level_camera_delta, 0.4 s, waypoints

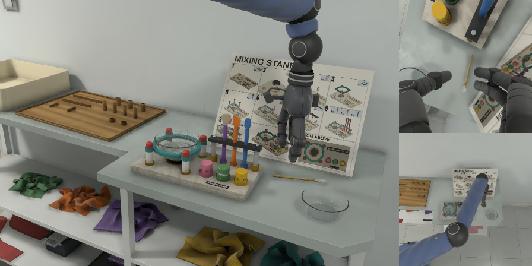R 247 430 901, -2 100 -2, 4 2 100, 45, tips 0 -40 167, 15 26 160, -15 28 160. Base. Camera 518, 1 40 92, 100 -3 0

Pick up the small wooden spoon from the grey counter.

R496517511501513499481t500513492i500494501m500492500 B500500500
